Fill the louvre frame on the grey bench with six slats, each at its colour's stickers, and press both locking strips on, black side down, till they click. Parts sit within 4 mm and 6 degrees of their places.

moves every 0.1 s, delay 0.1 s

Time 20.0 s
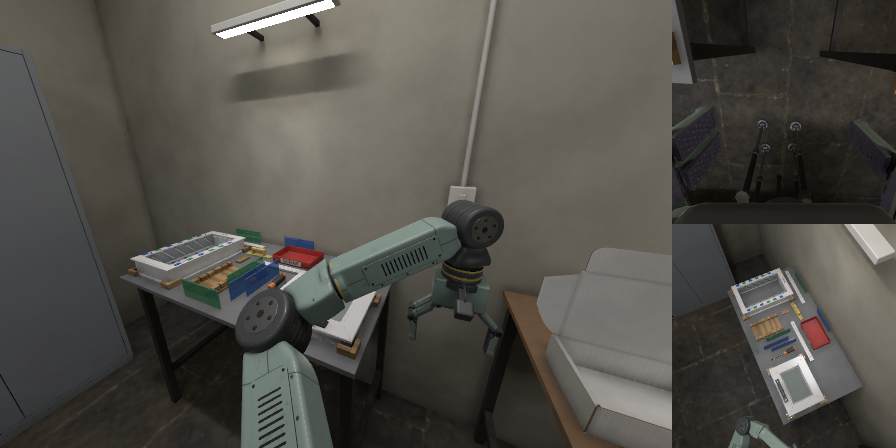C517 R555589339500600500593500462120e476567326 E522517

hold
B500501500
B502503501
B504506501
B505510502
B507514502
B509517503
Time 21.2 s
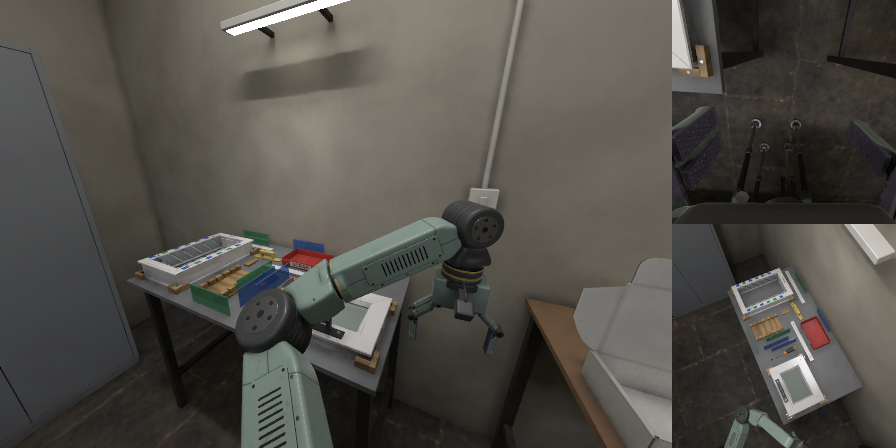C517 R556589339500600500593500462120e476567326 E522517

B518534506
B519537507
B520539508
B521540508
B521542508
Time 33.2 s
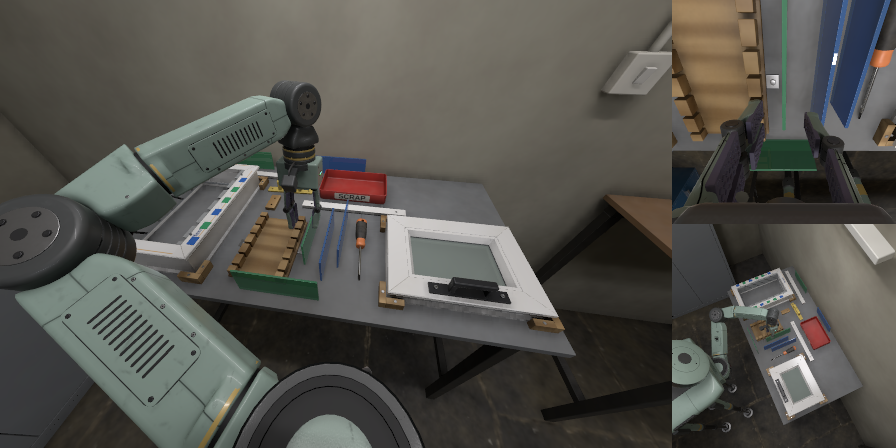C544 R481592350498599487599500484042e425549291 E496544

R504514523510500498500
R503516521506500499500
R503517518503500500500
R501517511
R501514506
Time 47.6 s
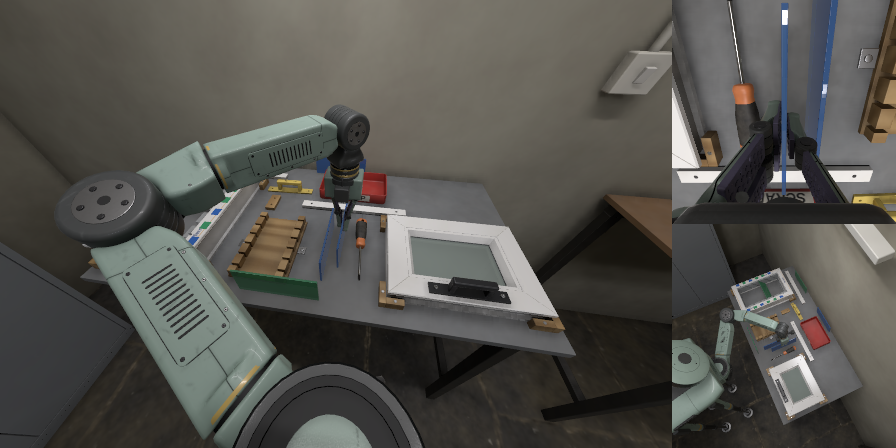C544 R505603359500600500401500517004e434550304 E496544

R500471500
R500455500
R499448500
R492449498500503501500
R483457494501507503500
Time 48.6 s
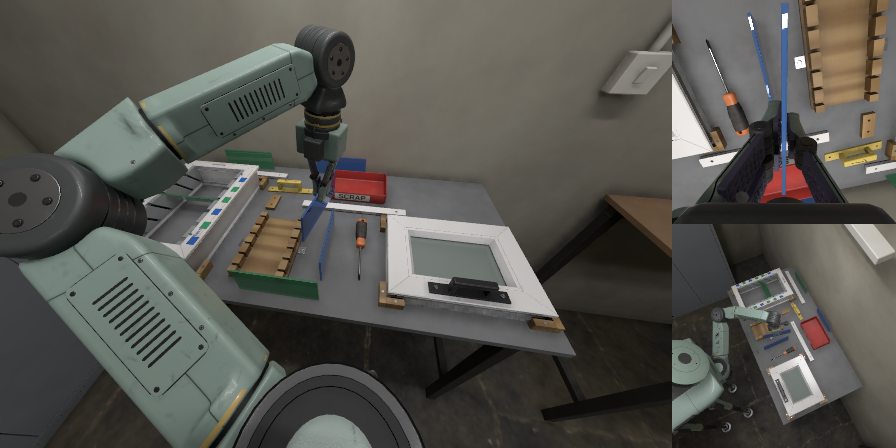C544 R489575355492600504408490538004e431539292 E496544

R455502485504517507500
R456502486504517507500e479508461
R456501486504518507500e482501453
R456501486505518507500e482509453
R455501486506518506500e484513450
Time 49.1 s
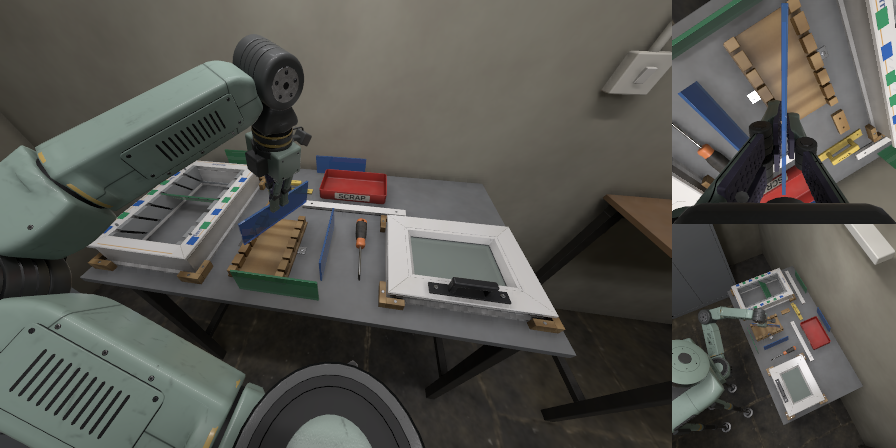C544 R465576347482597517427476564004e419545273 E496544

R455501487506518505500e487513447
R455501486506518505500e488519447
R456501486506517505500
R455502486507518505500
R456501486507518504500
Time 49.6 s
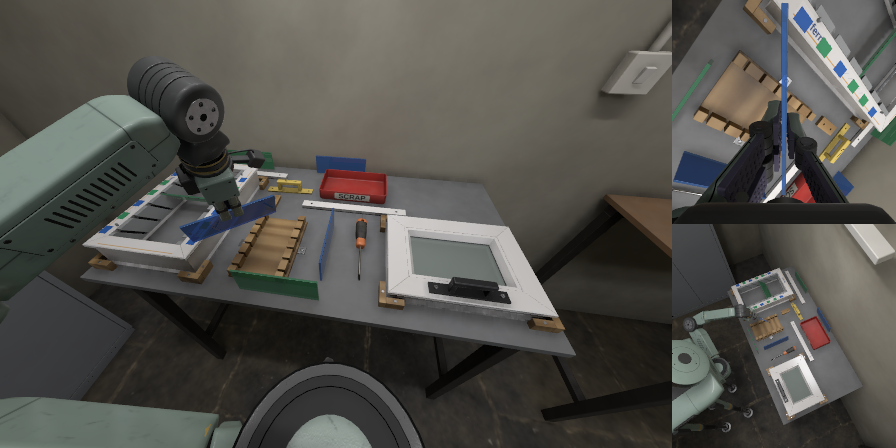C544 R439577339482592535457460581004e411559242 E496544

R457501486507518503500
R455502485508518503500
R455502485508518503500
R456501486508518502500
R457501486508518501500
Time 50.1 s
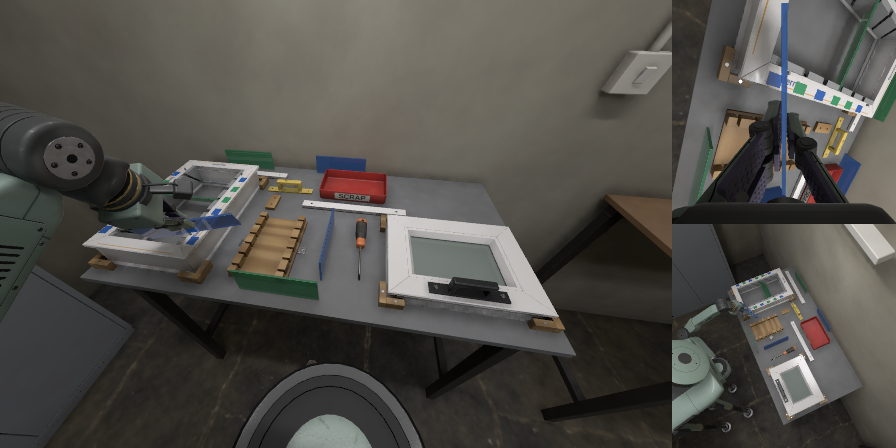C544 R416578332492585552486447584004e411580225 E496544

R457502486508517501500
R460501487507516501500
R466501489506514501500
R476501492505510501500
R488500496503505501500
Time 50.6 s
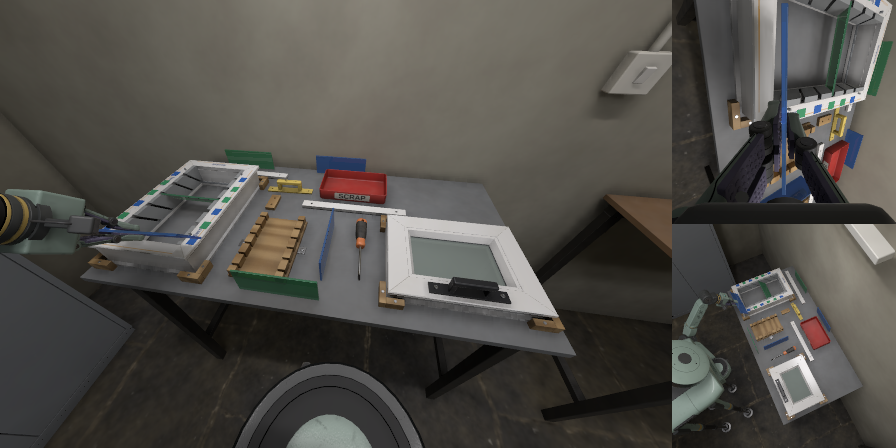C544 R396579325509577563509437577004e413591222 E496544

hold
hold
hold
hold
R489502503500502498500
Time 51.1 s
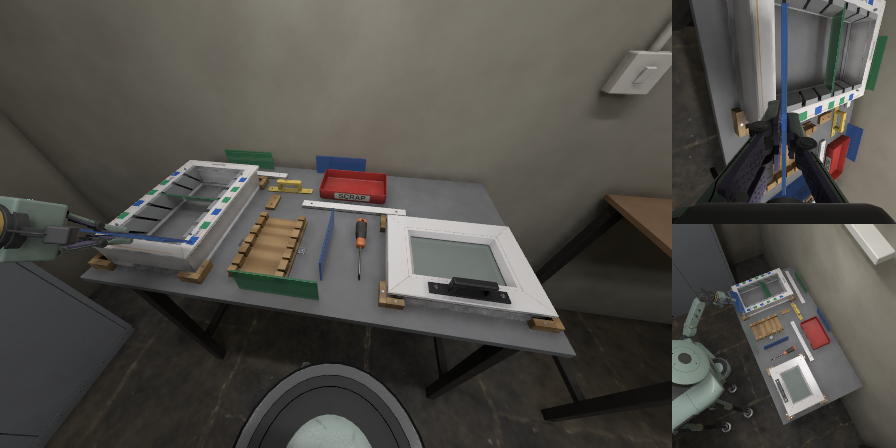C544 R394579325510576564512436576004e413592222 E496544

R477504506499503496500
R469506509499504495500
R469506510500504495500
R477507510500503497500
R486508510500501499500
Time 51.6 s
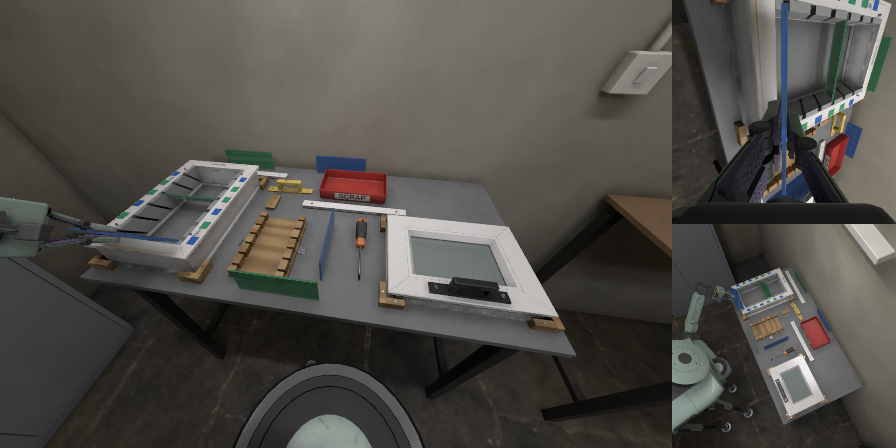C544 R383582328519576562512436576004e411589229 E496544

R494509510500500500500
R497511510
R498512510
R499511510
R500511510
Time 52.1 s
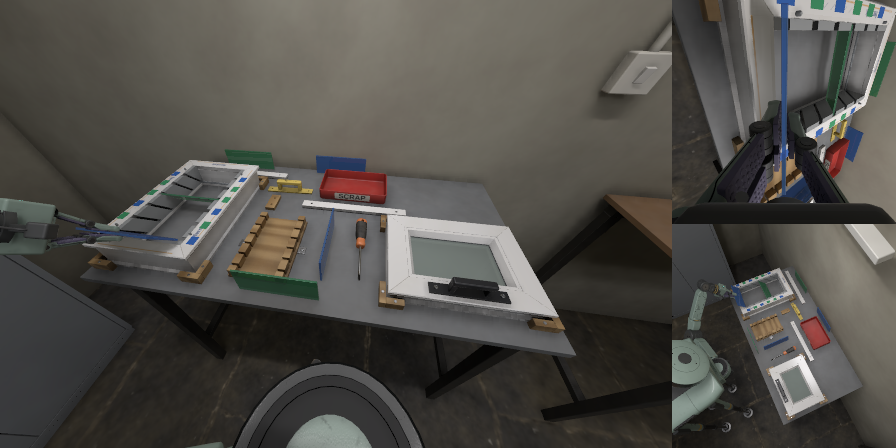C544 R379587333521576562512436575004e410590234 E496544

R500511510501499501500
R503513510501497504500
R506514511501495506500
R506514511501495505500
R505513510501496503500
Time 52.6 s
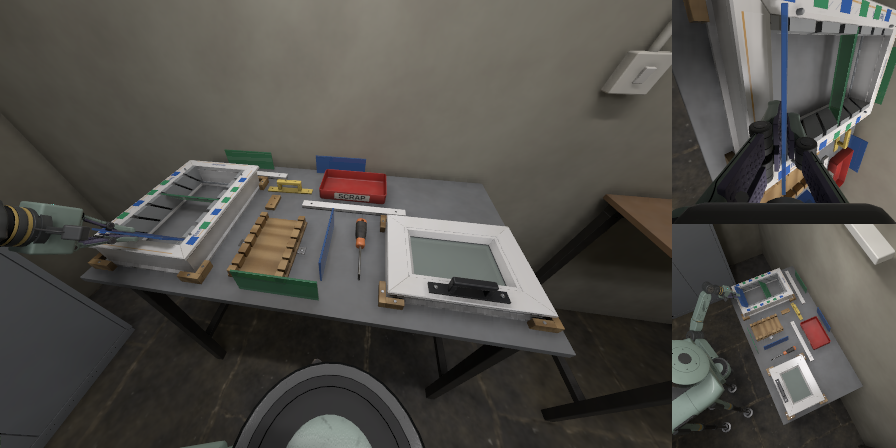C544 R381593339515577563513436576004e410595235 E496544

R503507506
R502502502
R501500499500500500500
hold
R500500500500500500510
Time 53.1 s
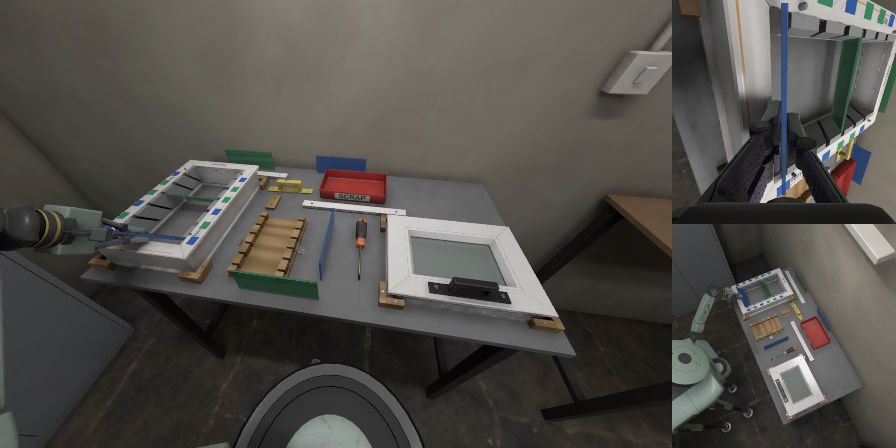C544 R382597342511576564512435575004e411597234 E496544

R500500500500500500508
hold
hold
R500499499
R499491493
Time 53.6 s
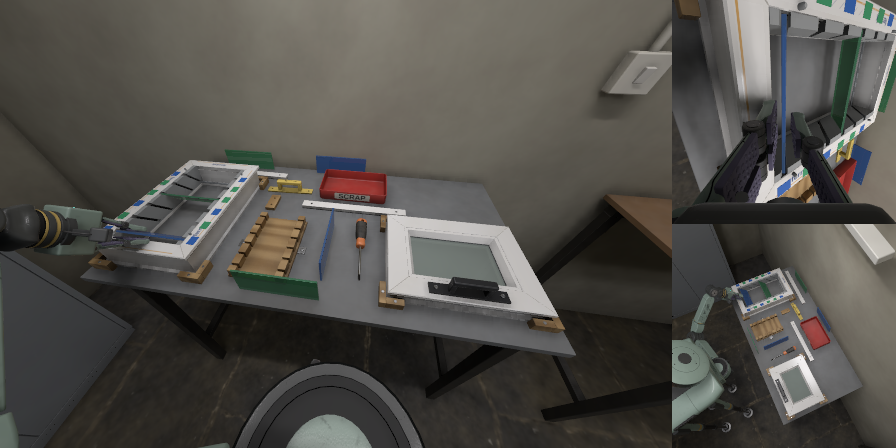C544 R382597342510576564512435575014e411597234 E496544

R499482485499500500508
R506478480497500501500
R517480480495500501500
R532488484492500501500
R543495488489500501500
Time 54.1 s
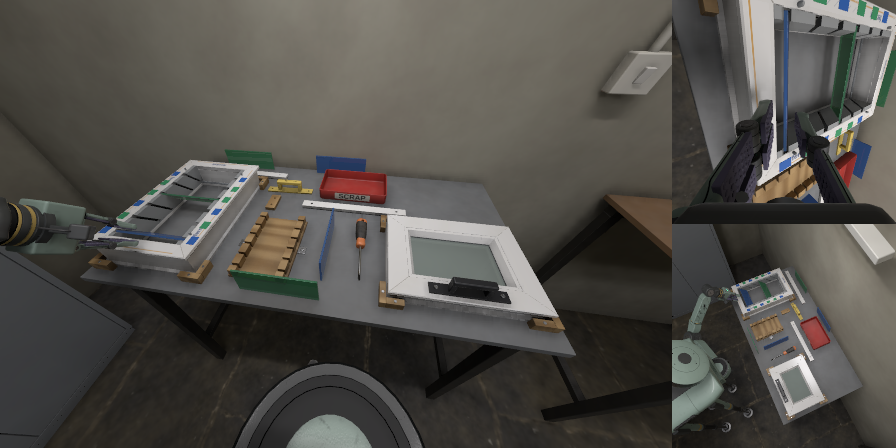C544 R385589334510579561513438578022e411592230 E496544

R550499491488500501500
R552500491487500502500
R552499490487500502500e499473497
R552499490487501501500
R551499490487501501500e500463502
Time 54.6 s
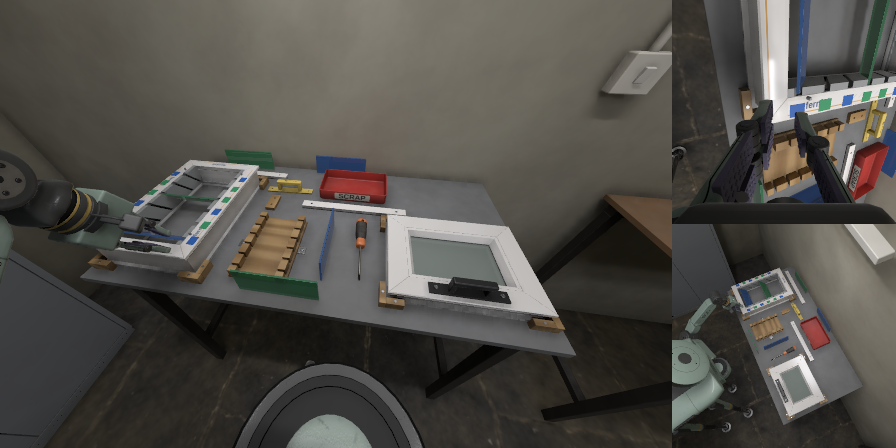C544 R413587328505591541514458590022e410580227 E496544

R553500491487500501500e503452501
R553499490487500500500e504453505
R553499490487500499500e503463515
R553499490486501499500e502469523
R552500491486501498500e502472526
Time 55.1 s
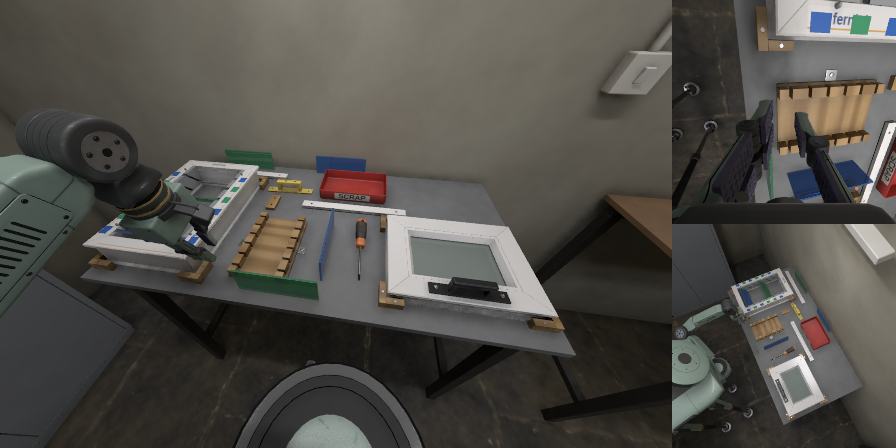C544 R437587323504598522515478596022e412562230 E496544

R552500491487501498500
R553502491488501497500
R550509491492500498500
R544515493496500498500
R536516494
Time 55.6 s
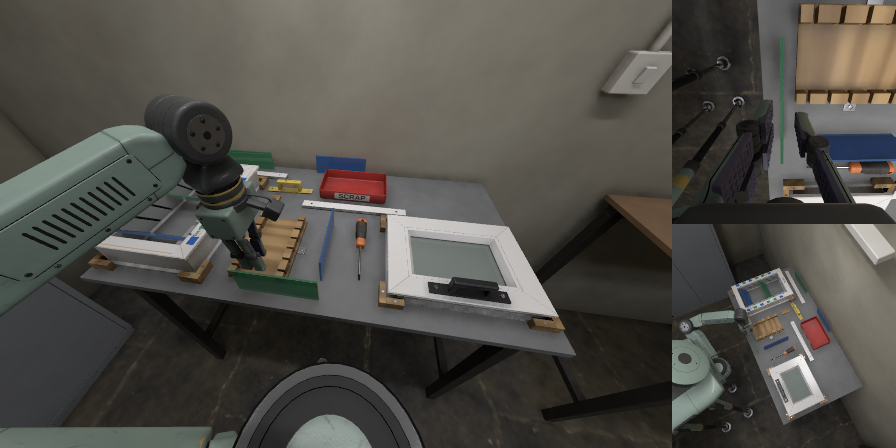C544 R463589318506600501515498599022e413550243 E496544

R525513496499500499500e499503514
R513508498e498506510
R504503500
hold
hold
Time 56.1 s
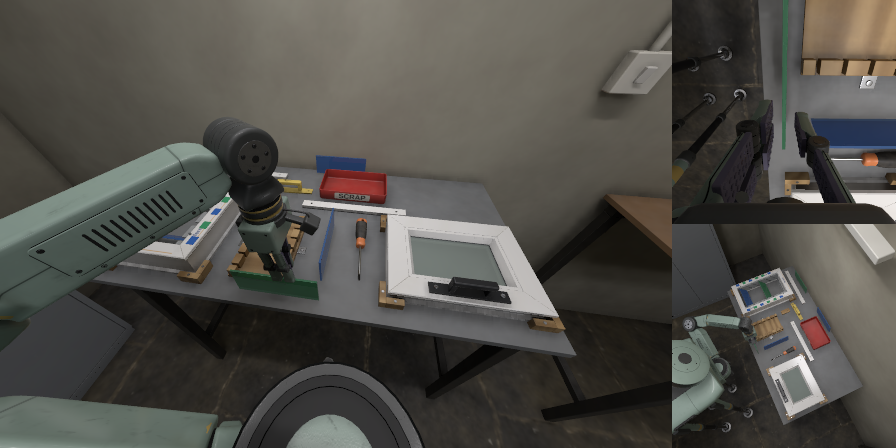C544 R474594316506600499515500599022e413550249 E496544

R491504502501500503500
R481510503501500506500
R480515503501500505500
R484518503
R489518502500500501500
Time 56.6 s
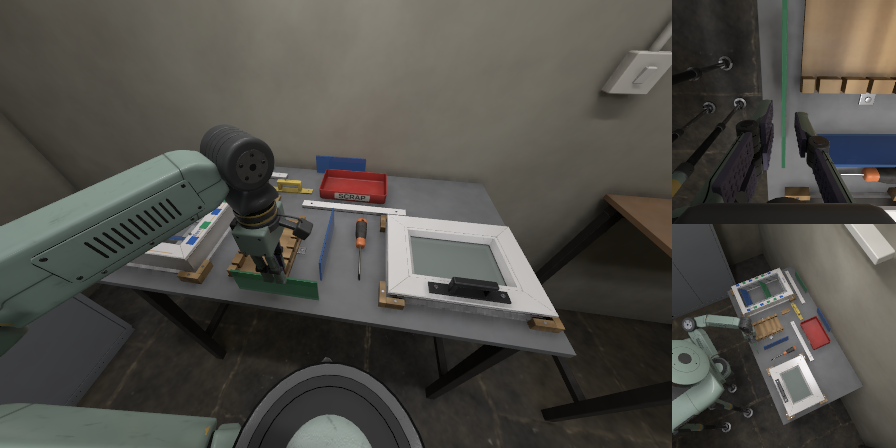C544 R468599317501600500515500599022e412553247 E496544

R494515501
R498508500
R500503500
hold
R500500500500500500478
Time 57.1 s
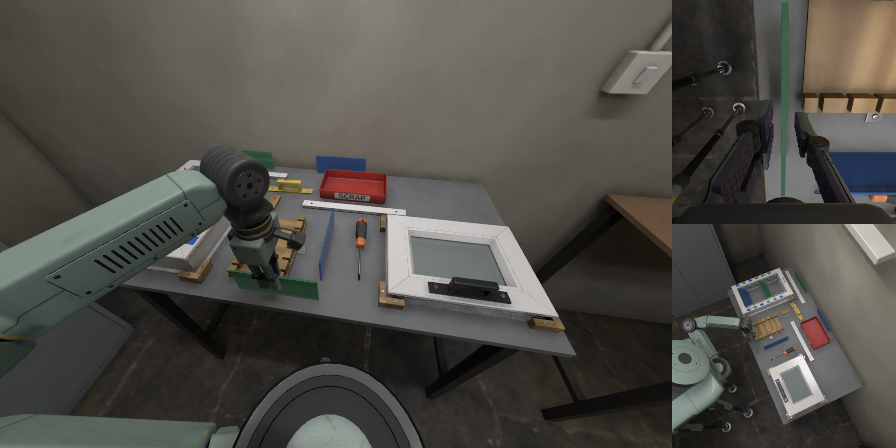C544 R466604317500600500515500599022e412555246 E496544

hold
hold
hold
hold
hold
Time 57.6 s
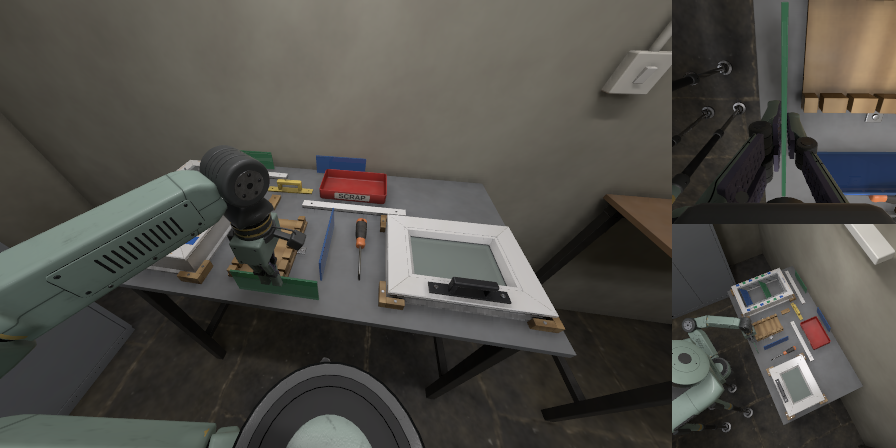C544 R466604317501600500515500599005e412555246 E496544

hold
hold
hold
hold
R500487500
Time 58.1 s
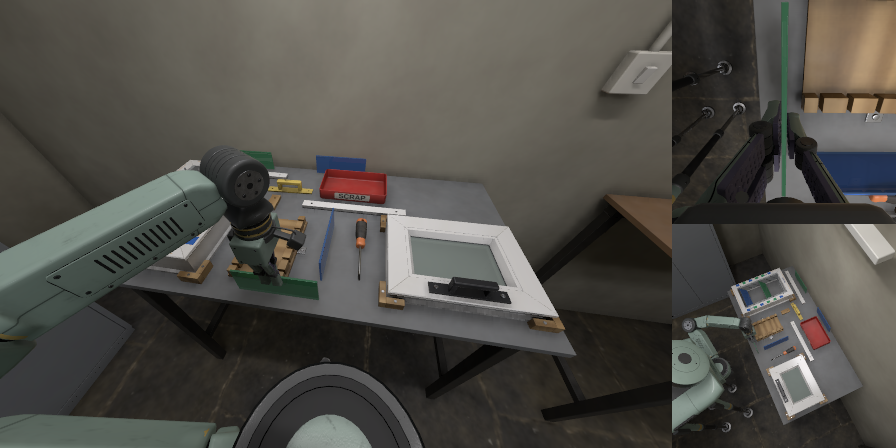C544 R466604317501600500515500599004e412555246 E496544

R500474500
R500460500
R500453500
R495451502502500500500
R488455504504500500500e506485494
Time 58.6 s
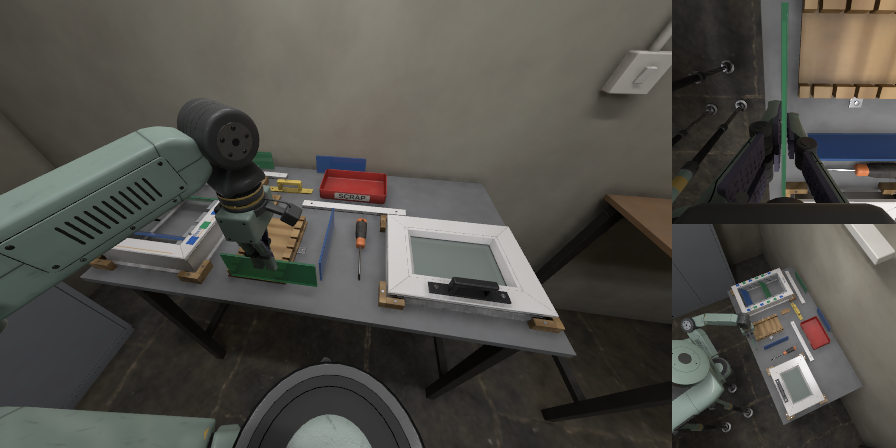C544 R466587317501600500515500599004e413549246 E496544

R473470508507500499500e500501485
R461485511511500498500e496515477
R453498514513500498500e497516467
R450502514514500499500e498518467
R448503515515500499500e496527473
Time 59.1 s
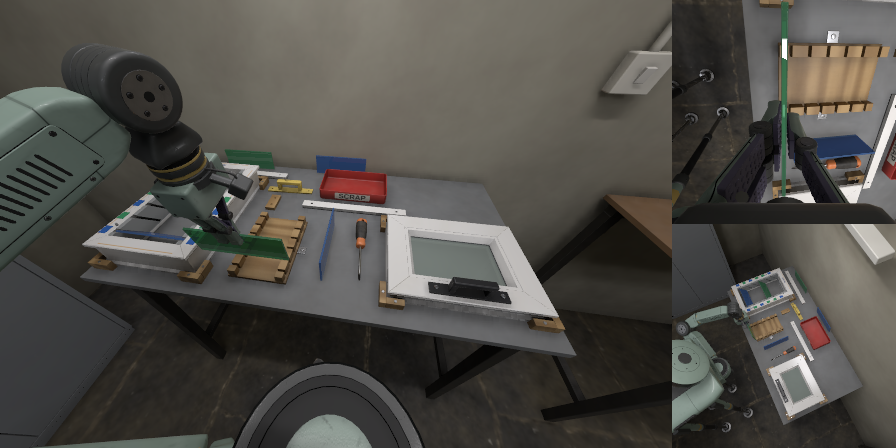C544 R445577323504598520515480597004e413552234 E496544

R450503515515500498500e495533480
R449503515515500498500
R449503514515500498500
R449503515515499498500
R449503515515499499500
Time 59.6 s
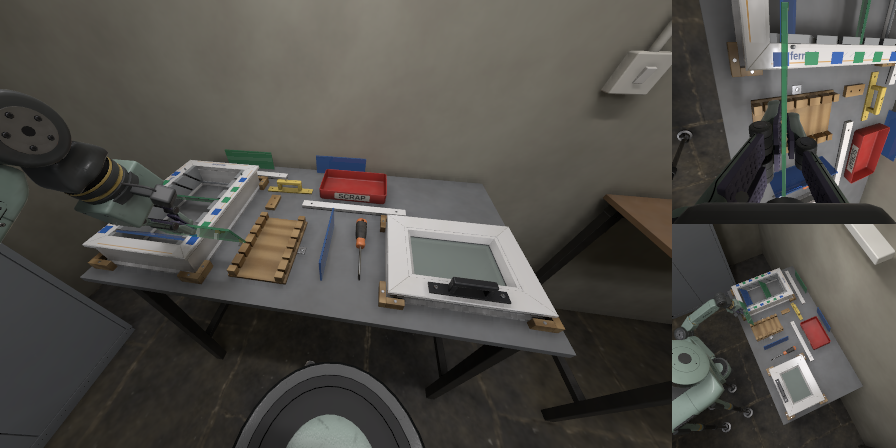C544 R421578330508590542514457589004e411566227 E496544

R451503515514500499500
R453503514514500499500
R462503512511500499500
R474502508508499499500
R487500505
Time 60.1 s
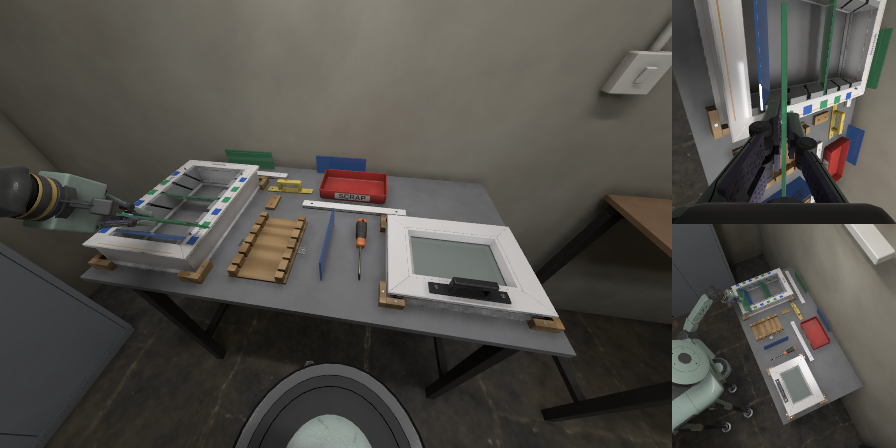C544 R399579337510578561513438577004e411581226 E496544

R496500502502500500500
hold
hold
R487502504500502498500
R474504508500504496500
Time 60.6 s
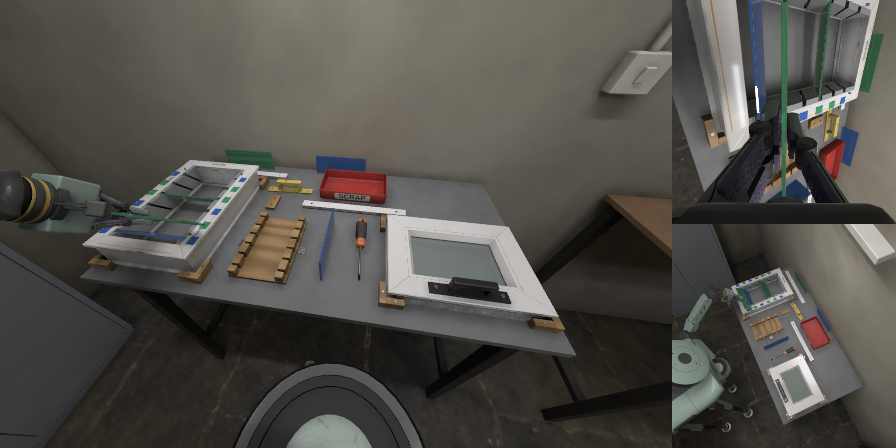C544 R396579338511577563512436576004e411583227 E496544

R468507511500505494500
R470508511500504495500
R479509511500503497500
R489510511
R496511511
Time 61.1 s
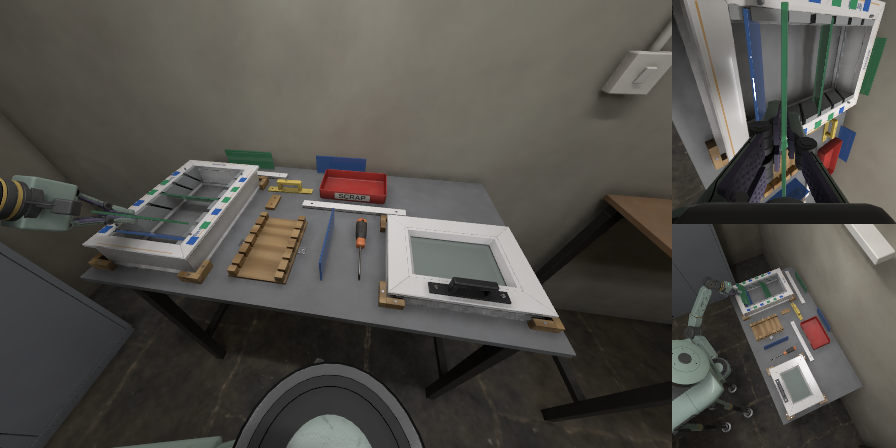C544 R383584344522576562513435575004e409582238 E496544

R497511511
R498512511
R499512511
R502513511500498502500
R504513511501496504500
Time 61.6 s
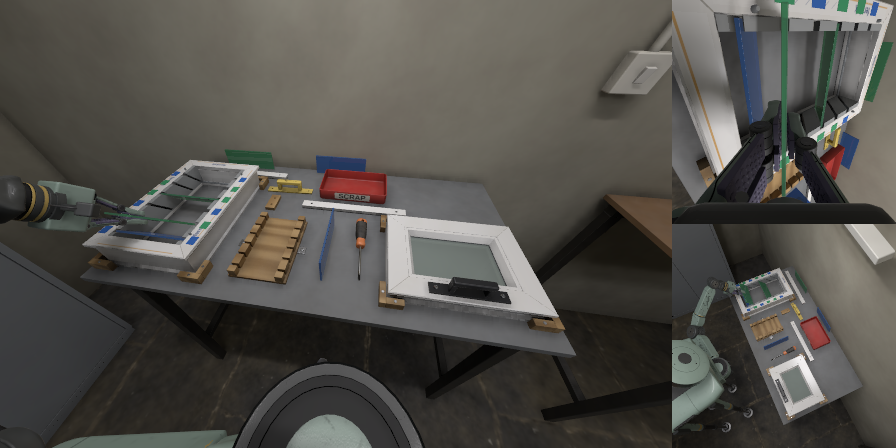C544 R381590350521576562513435575004e408585242 E496544

R507515512501495505500
R507517513501496505500
R506518514501497503500
R505518515
R503515513
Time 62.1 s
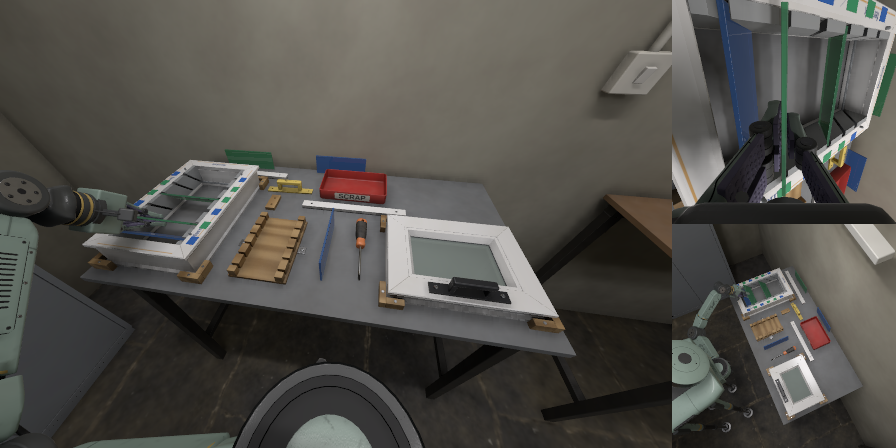C544 R385599356511576564512435575004e409589241 E496544

R502512510
R501505505
hold
hold
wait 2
R500500500500500500511
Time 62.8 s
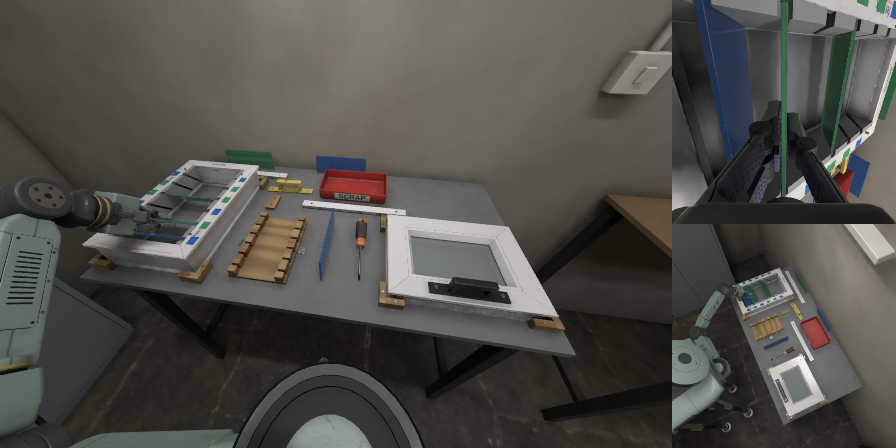C544 R385603360511576564512435575004e409592243 E496544

hold
hold
hold
hold
hold
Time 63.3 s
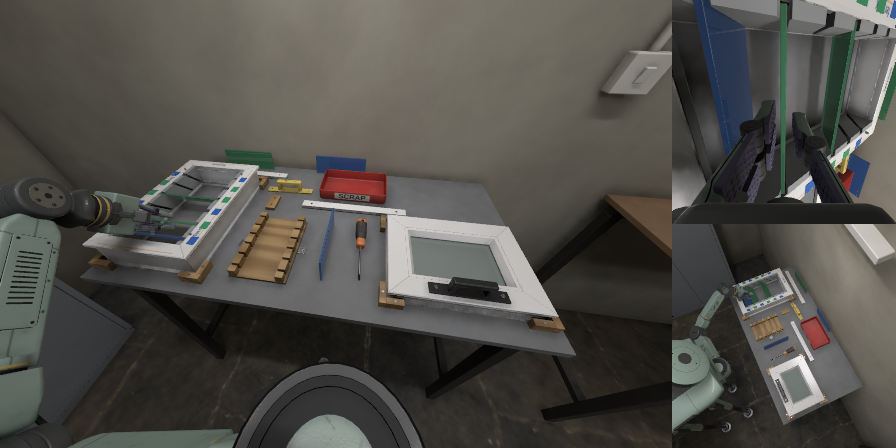C544 R385603360511576564512435575017e409592244 E496544

R499495495
R498485488
R497475480
R497471475499500501500
R504473476498503501505
R515478481496508501500
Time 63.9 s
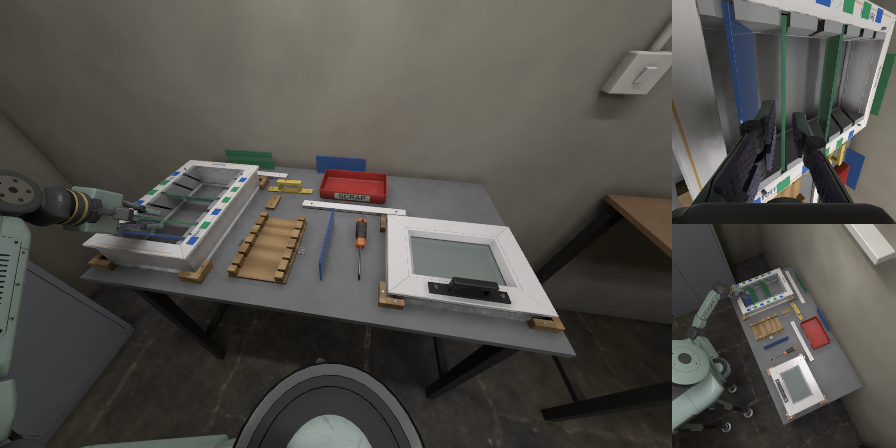C544 R384594353511576564512435575017e409588239 E496544

R526486488494513502500
R534494494493516502500
R539499497493518502500
R540500498492518503500
R539499498492518504500
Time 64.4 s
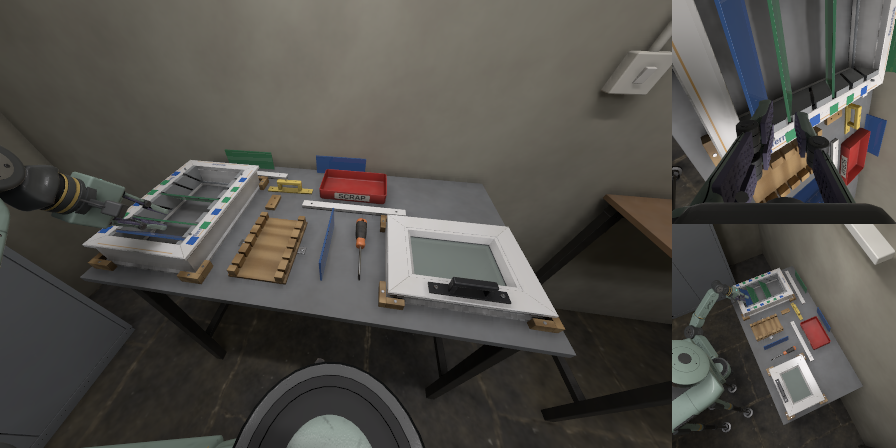C544 R398588347521582553532443576022e409582239 E496544

R539500498493518504500
R539500498493518504500
R539500498493518504500
R539499498494518505500
R538499498495518505500e501479511
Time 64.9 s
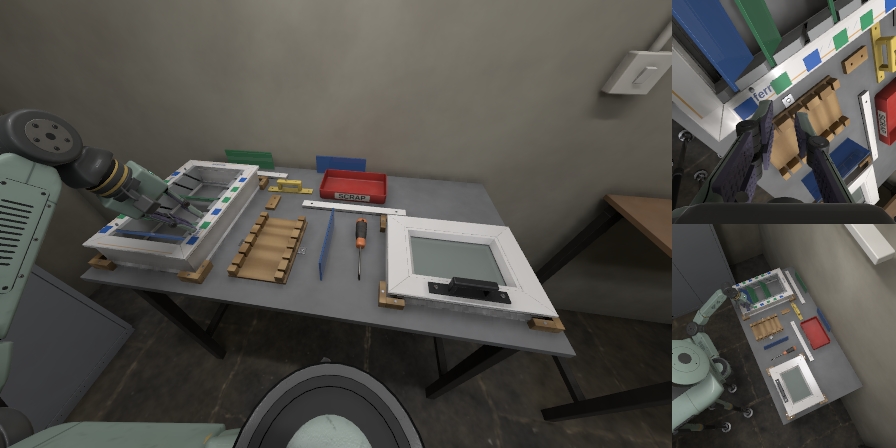C544 R418588345528590533559457568022e408576246 E496544

R539499498495518506500e502473510
R538499498495518506500e503477514
R538500498495518506500e504479516
R537500498496517506500e506472514
R539498498496518507500e506475516
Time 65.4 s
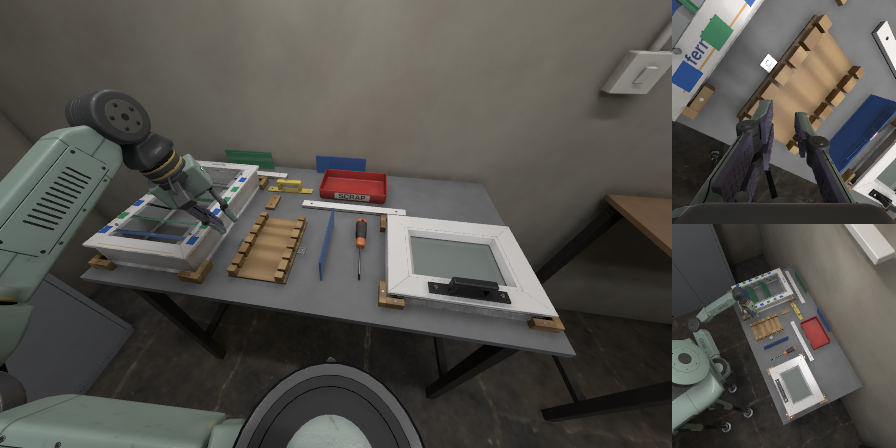C544 R438587344525595516582470548022e409565253 E496544

R538499498497518507500e506482520
R538500499497518507500
R538500498497518507500
R538499498497518507500
R537499498497518507500
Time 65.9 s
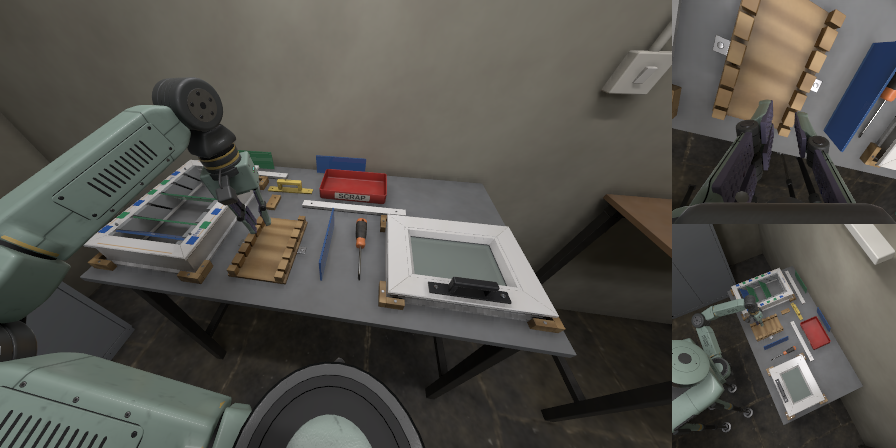C544 R458587343515599503597484520022e413556264 E496544

R538499499497517507500
R539500499496517507500
R541505498496515507500
R545513498497511505500e516490531
R542517498499506503500e515493527
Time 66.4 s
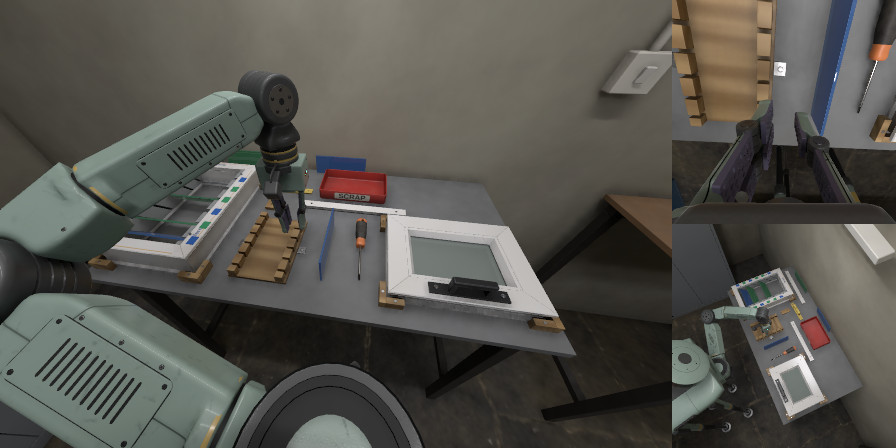C544 R479587342502600494599498490022e420549280 E496544

R532516499e510498519
R520511500500501499500e506501512
R509505500
hold
hold
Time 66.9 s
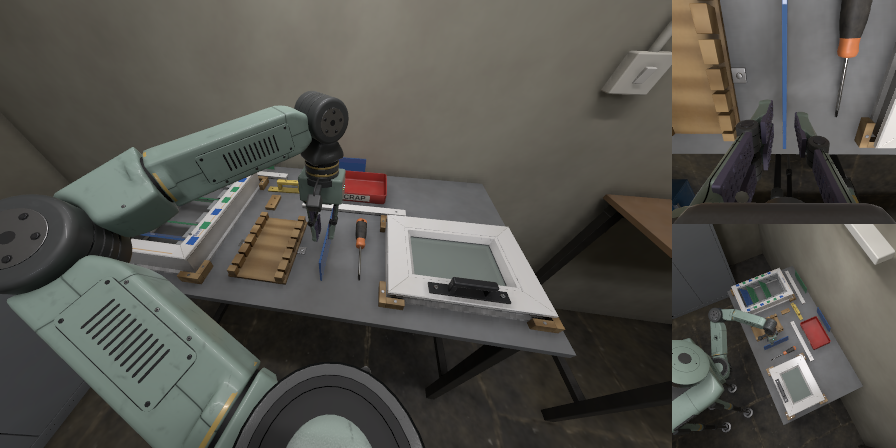C544 R493594341499600493599500484022e425548289 E496544

hold
R501505510504499500500
R503510519507499499500
R504515520
R503518516503500499500
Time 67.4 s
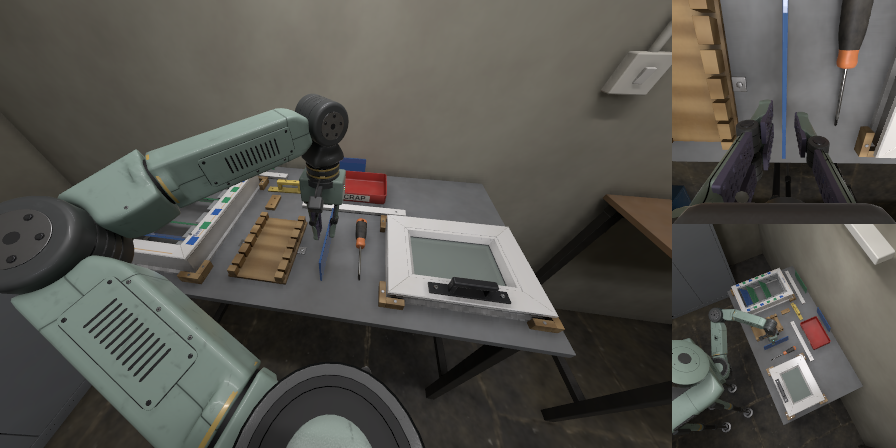C544 R494596345499600498599500485022e425549290 E496544

R501518510
R500515505
R500509502
hold
hold
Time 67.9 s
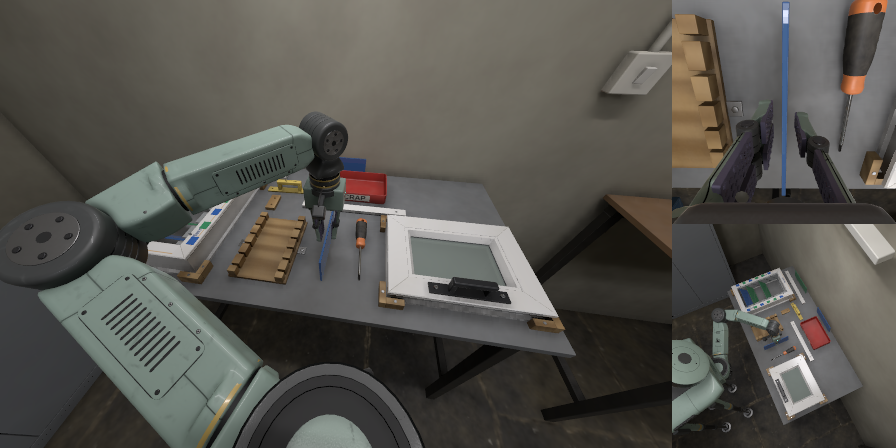C544 R494604350500600500599500485022e425553293 E496544

R500499500500500500478
hold
R500500500
hold
hold
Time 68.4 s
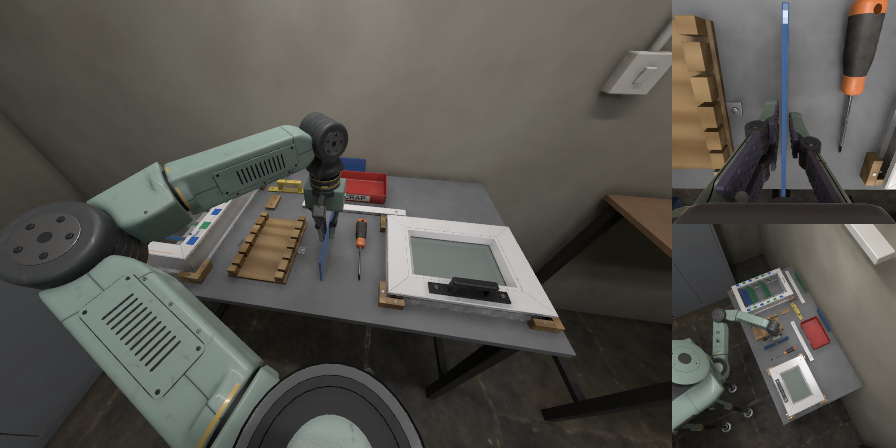C544 R494604350500600500599500485006e425553293 E496544

hold
hold
hold
hold
hold
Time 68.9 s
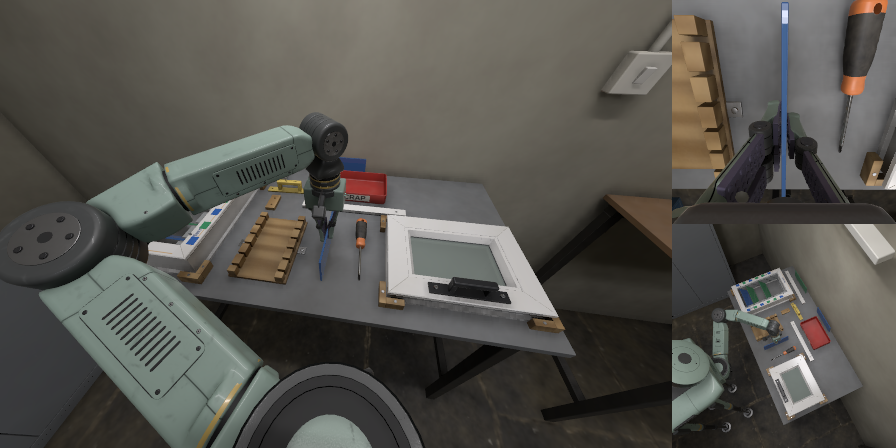C544 R494604350500600500599500485004e425553293 E496544

hold
hold
R500486500
R500471500
R500456500
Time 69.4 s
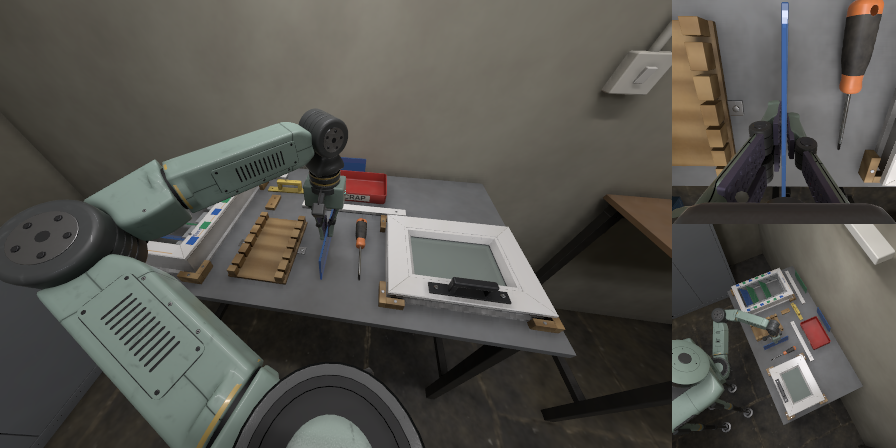C544 R494599350500600500599500485004e426551293 E496544

R499448500
R494450503500497499500
R486458506500493497500e503484491
R476474511500487495500e496493487
R468488514500484493500e490503485
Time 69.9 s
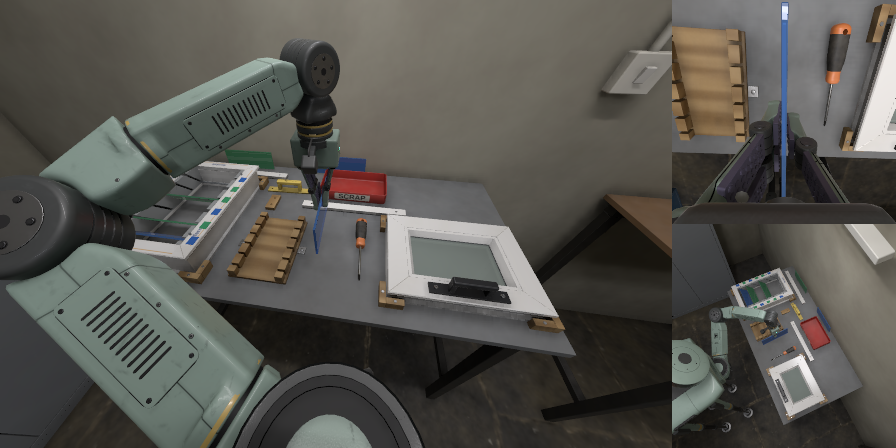C544 R491577352503600500600497491004e428543291 E496544

R464498516500482492500e487509485
R464501516501482492500
R465502516502482492500
R464501516502482492500
R464502516502482493500
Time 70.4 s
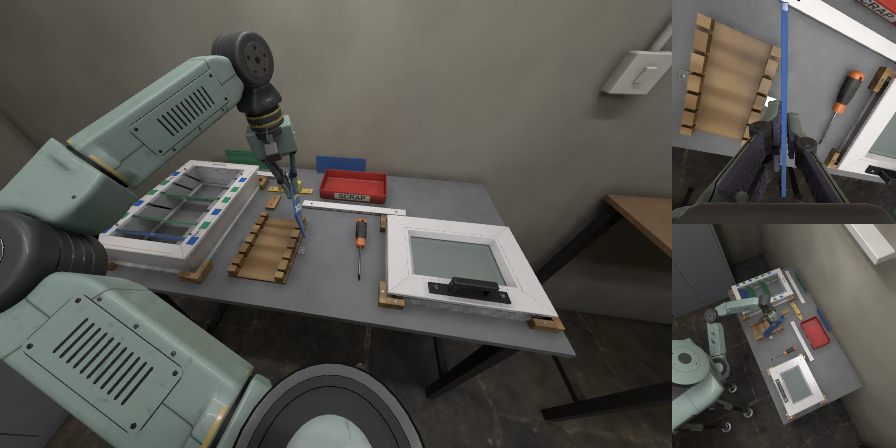C544 R472576360517598505596482523004e422547283 E496544

R464501517503482493500
R465501517504482493500
R465501516504482493500
R464502516505482493500
R463502516505482494500e494506488
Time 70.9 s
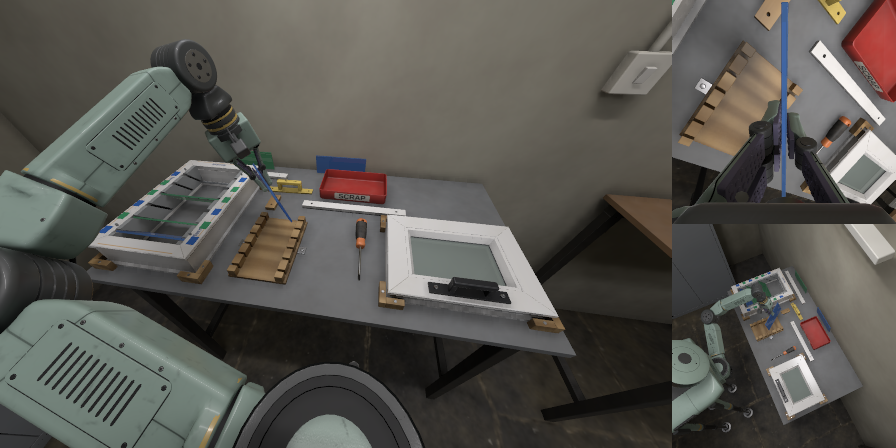C544 R454577369527595517580468551004e418553278 E496544

R463501516505481494500
R464500517506481494500
R464501517506482495500
R464501516506483496500
R463501516507482496500
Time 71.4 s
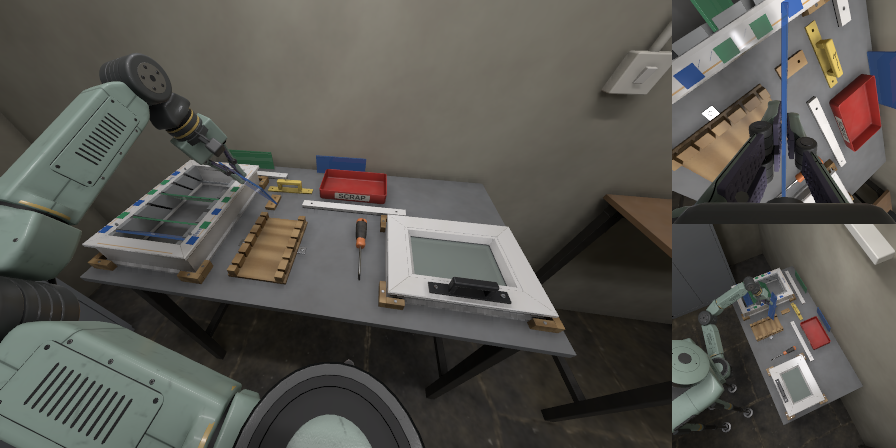C544 R435578378528589535556455570004e415556273 E496544

R463501516508481496500
R465501517508482496500
R464501517508482497500
R464501516508482497500
R466500514507483498500
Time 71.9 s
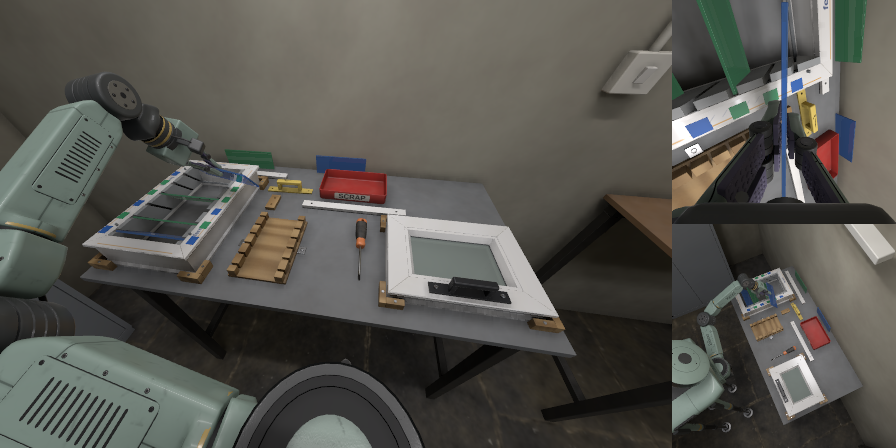C544 R416579386519582554528442577004e413560269 E496544

R472500512506486498500
R481500509505491499500
R490500505503495500500
hold
hold
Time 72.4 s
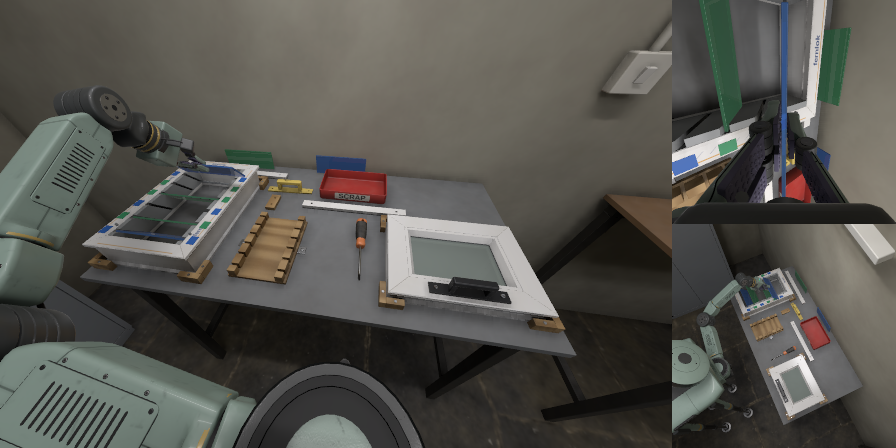C544 R405579391510577563512436576004e412562268 E496544

hold
R488502504500502498500
R475504508500504495500
R468507510500504494500
R470508511500504496500
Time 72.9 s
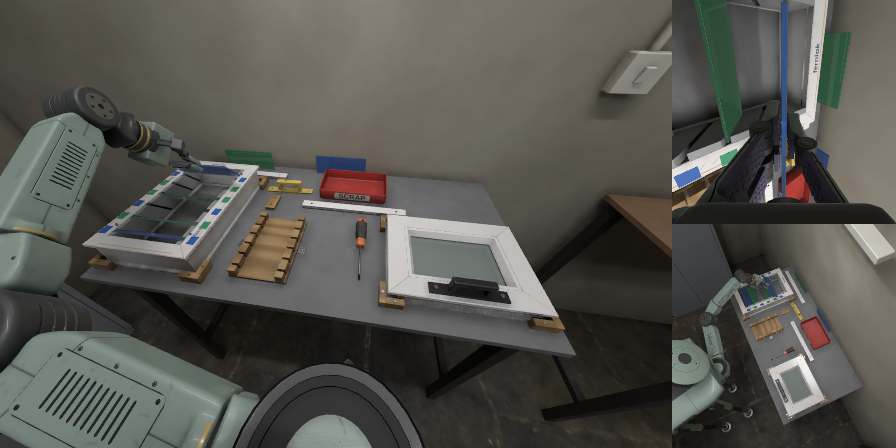C544 R398581393516576563512436576004e413564272 E496544

R480508511500502498500
R490510511500501499500
R495511511
R497512511
R498512510
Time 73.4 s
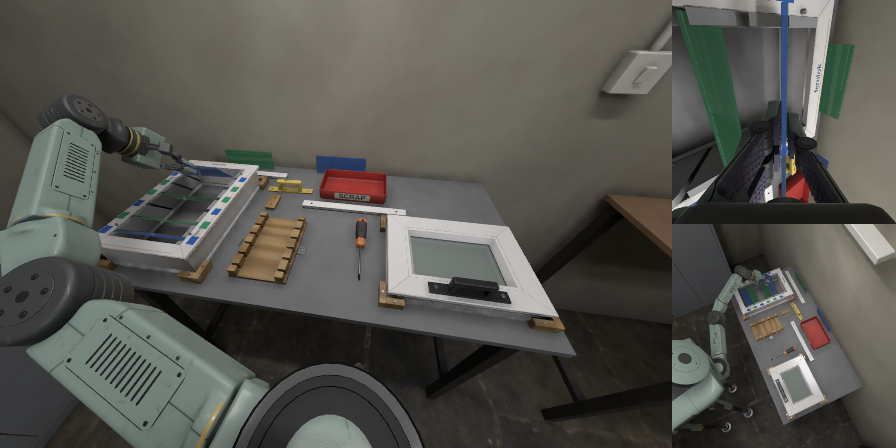C544 R390587400521576562512435575004e417567285 E496544

R499511510500499501500
R501512511500498502500
R504514512501497504500
R507516513501496505500
R507516512501495505500
